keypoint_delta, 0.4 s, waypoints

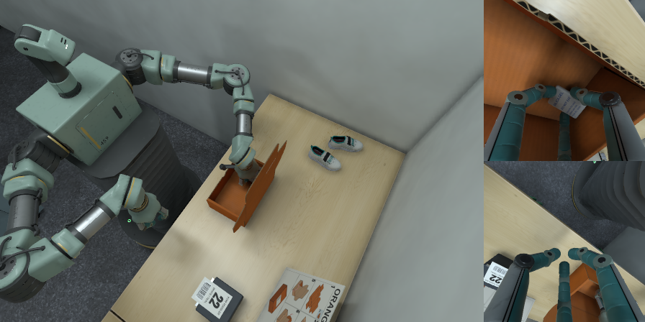R -325 917 275, 0 100 0, 42 0 91, 15, tips 0 -16 147, 13 8 147, -13 8 147. L -11 1077 501, 9 99 15, -49 -8 87, 39, tips 0 19 145, 20 -11 144, -35 -20 146. Base. Camera 1111, -3 88 47, 100 4 0

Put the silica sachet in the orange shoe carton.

R500500500502500504498500496t500500500i500500500m499500500 L499512500508502487494499513t499493497i494503497m512510496 B500500500
